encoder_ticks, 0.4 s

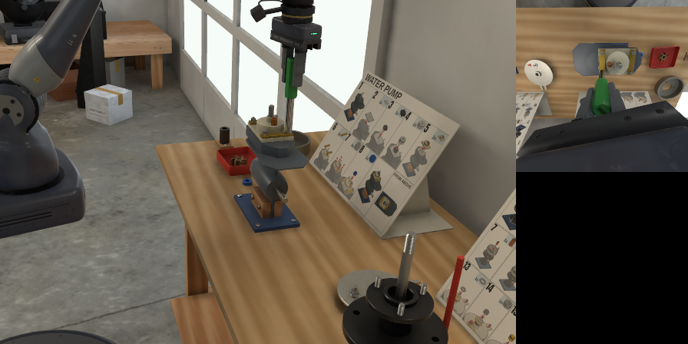R joints 23 44 43 0 93 153, 584 -217 342, -1 0 -100, -7 100 0, 26. Torso joints 501. Base. Camera -101 -1210 700, 47 77 -43, 86 -51 4
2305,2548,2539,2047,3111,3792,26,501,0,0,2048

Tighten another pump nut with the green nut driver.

2306,2551,2518,2048,3132,3738,0,501,0,0,2048
